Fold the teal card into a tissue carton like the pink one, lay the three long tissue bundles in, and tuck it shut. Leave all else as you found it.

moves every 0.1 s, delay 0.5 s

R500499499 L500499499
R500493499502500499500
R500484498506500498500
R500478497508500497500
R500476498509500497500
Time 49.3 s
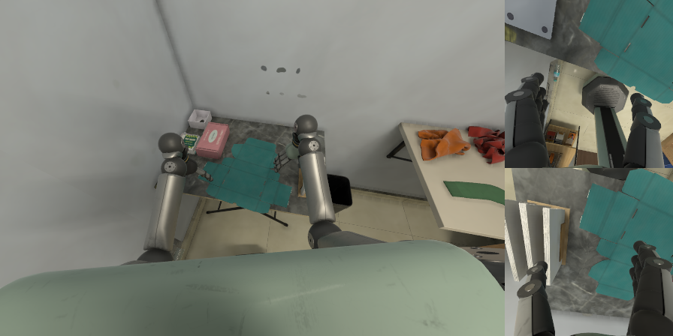C557 R545657359501600500400501492126t500425645i523574647m500574647r477574647e553629273 L434661339500600499600500508126t500576645i523426647m500426647r477426647e433632254

R500482499507500498500
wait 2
R500500499
R500502499 L500502499
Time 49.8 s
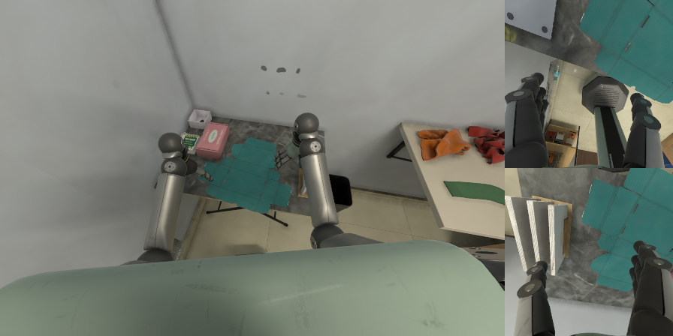C557 R544649359504599511400505492126t500425645i523574647m500574647r477574647e556630271 L434661339500600499600500508126t500576645i523426647m500426647r477426647e433632254

R500508498e500508501 L500509499e500509501
R500517498e501517502 L500517499e500518501
R500523499e500522501 L501523499e501522501
R501525500e500521500 L500525499e501521500
R500522499e500520501 L500522499e500520500
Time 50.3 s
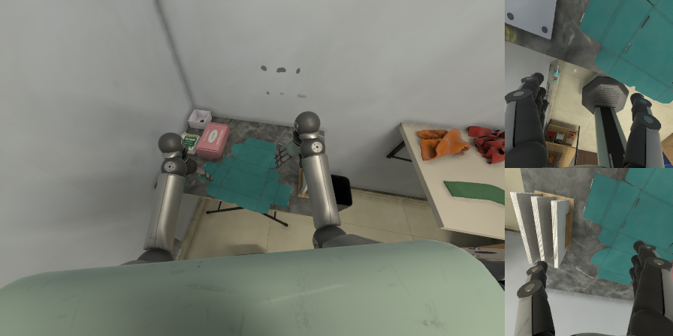C557 R544648359505599514401506492126t500425645i523574647m500574647r477574647e556630271 L434661339500600499600500508126t500576645i523426647m500426647r477426647e433632254

R500518499e500520502 L500517499e500520502
R500511499e499518505 L500511499e499519504
hold
hold
hold
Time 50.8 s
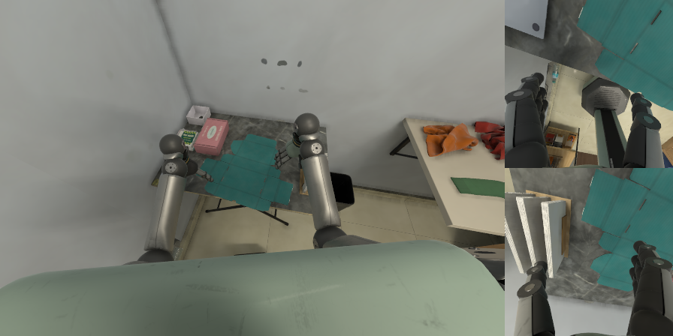C557 R544649359505599513401506492126t500425645i523574647m500574647r477574647e557629270 L434663339500600499600500508126t500576645i523426647m500426647r477426647e433631254

hold
hold
B500500498
B498499487
B494497469
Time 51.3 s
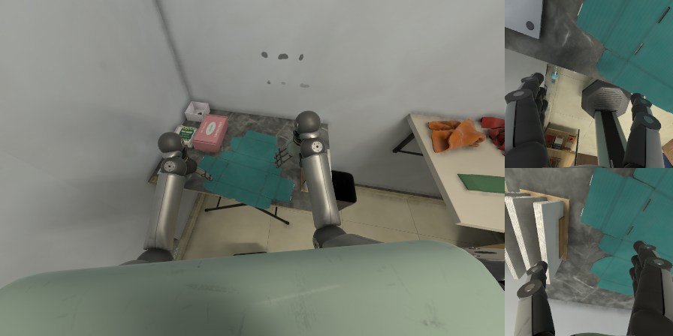C557 R544647359505599514401506492126t500425645i523574647m500574647r477574647e556630271 L434661339500600499600500508126t500576645i523426647m500426647r477426647e432632254

B491496452
B489496443
B489496442
L500500499 B490496447
B492497460
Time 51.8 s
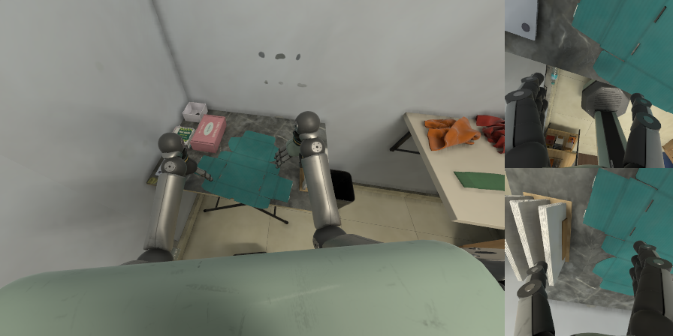C557 R545647358505599513401507492126t500425645i523574647m500574647r477574647e558630270 L434661338500600499600500508126t500576645i523426647m500426647r477426647e434632254

B496498479
hold
hold
hold
hold
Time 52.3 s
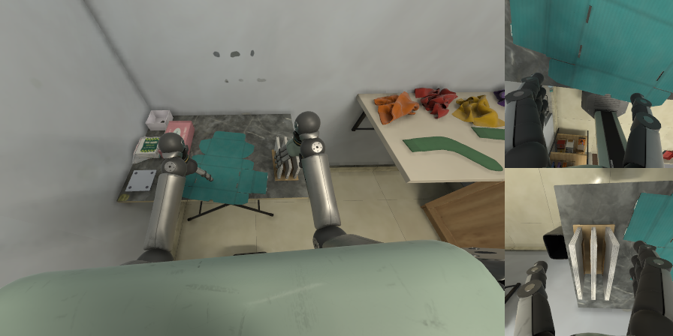C557 R544647359505599514401506492126t500425645i523574647m500574647r477574647e556630271 L434661339500600499600501508126t500576645i523426647m500426647r477426647e432632255

hold
hold
hold
hold
hold
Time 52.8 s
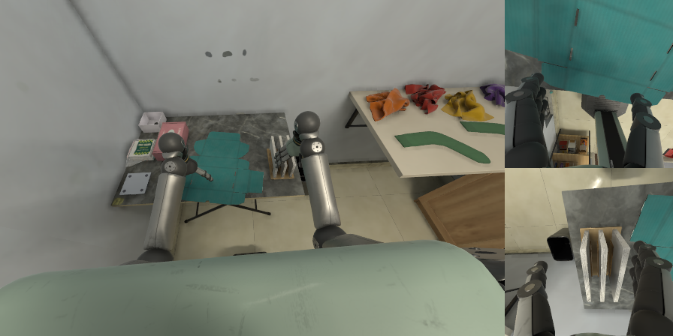C557 R544647359505599514401506492126t500425645i523574647m500574647r477574647e557630271 L434661339500600499600500508126t500576645i523426647m500426647r477426647e433632254

R498498499
R494496500501498500500
R488493502502496500500
R481491503503495500500e499497507
R474488503503494500500e500497509
R469486503504492499500e499496510
R463484502505490499500e497495511
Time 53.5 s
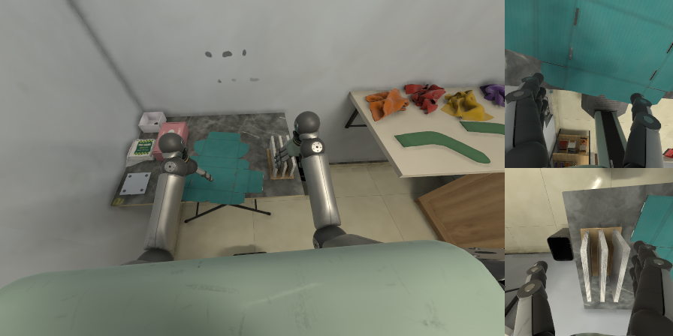C557 R544647359505599514401506492126t500425645i523574647m500574647r477574647e556630271 L434661339500600499600500508126t500576645i523426647m500426647r477426647e433632254

R459482500505489500500e496495512
R455481498506488500500e495494513
R451481494506486499500e495493513
R448482490506485498500e494493514
R447483486507484498500e494493514
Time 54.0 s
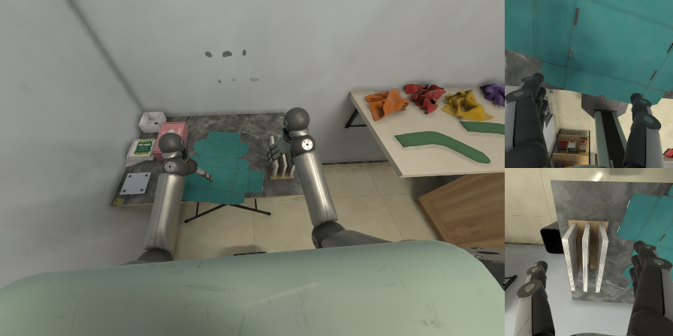C557 R531641361504598520402508480126t500425645i523574647m500574647r477574647e555628275 L434661339500600499600500508126t500576645i523426647m500426647r477426647e433632254

R447485481507483498500e495492514
R449488476506483498500e495491514
R451492472506482497500e495492514
R454496467506482496500e495492513
R460500464506482495500e496491512
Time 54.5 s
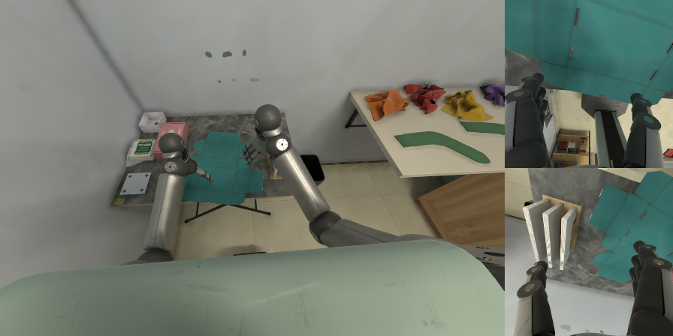C557 R501631357500595533412515455126t500425645i523574647m500574647r477574647e553625283 L434661339500600499600500508126t500576645i523426647m500426647r477426647e433632254

R464504462506482495500e497491512
R470510460505482494500e497491512
R477514460504483494500e498492511
R483517461504484493500e499492510
R490520462504484493500e499492510
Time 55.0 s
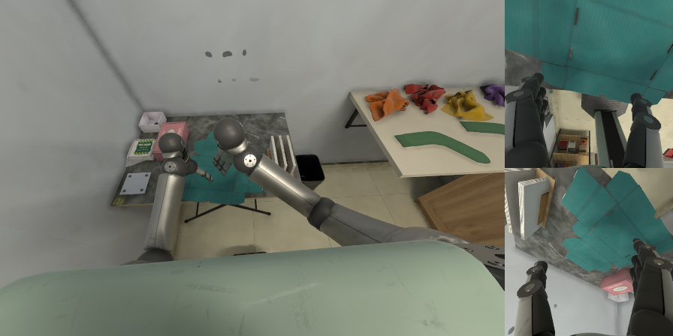C557 R476628342495590543433528432126t500425645i523574647m500574647r477574647e552620291 L434661339500600499600500508126t500576645i523426647m500426647r477426647e433632254

R496522464503485492500e500492509
R501523468503486492500e500493508
R505523471502487492500e501493507
R510524474502489492500e502494507
R512522477502490493500e502494506
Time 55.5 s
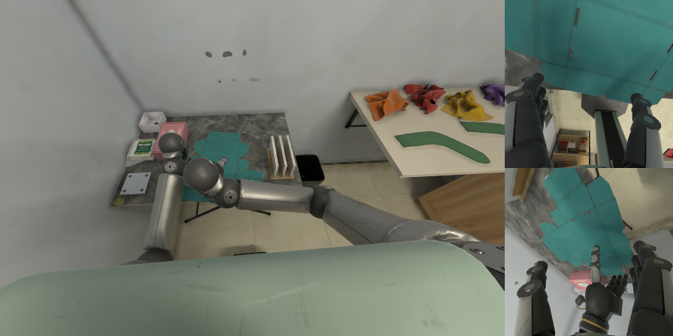C557 R464635323492587548458541419126t500425645i523574647m500574647r477574647e551614299 L434661339500600499600500508126t500576645i523426647m500426647r477426647e433632254

R514521481501491493500e503495506
R515518485501493493500e502495505
R514516487501494494500e503496504
R513513490501495495500e503497503
R511511493501496496500e503498502
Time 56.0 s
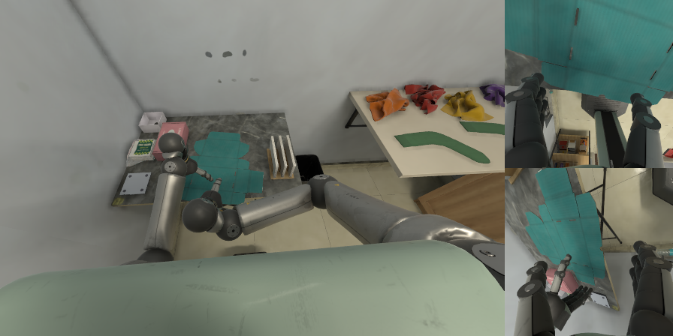C557 R467649307493585552488551415126t500425645i523574647m500574647r477574647e551609304 L434661339500600499600500508126t500576645i523426647m500426647r477426647e433632254

R509508495500497497500e502498502
R506504496500498498500
hold
hold
hold
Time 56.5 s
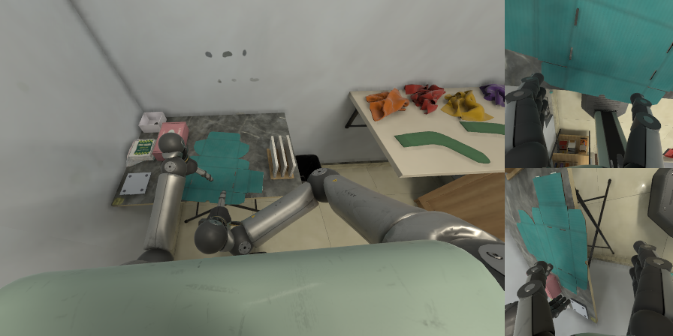C557 R473657301496585553502553415126t500425645i523574647m500574647r477574647e552606306 L434661339500600499600500508126t500576645i523426647m500426647r477426647e433632254

hold
hold
R501499498
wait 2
R501511499
R501523499t500504500i500496500m500496500r500496500
R501528499t500507500i500493500m500493500r500493500
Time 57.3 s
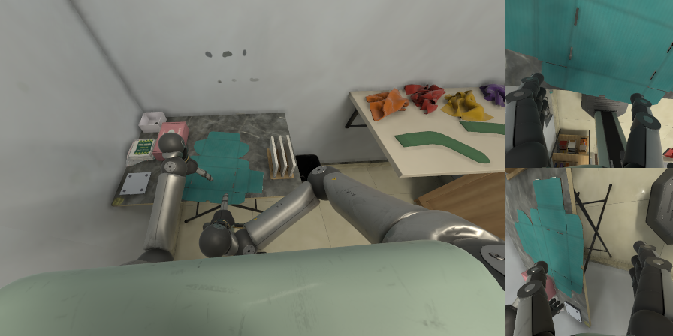C557 R475659300497585553505553415126t500425645i523574647m500574647r477574647e552606307 L434661339500600499600500508126t500576645i523426647m500426647r477426647e433632254

R501525499500500501500t500510500i500490500m500490500r500490500
R501515499t500510500i500489500m500489500r500489500
Rt500509500i500489500m500489500r500489500
Rt500507500i500489500m500489500r500489500
Rt500506500i500489500m500489500r500489500
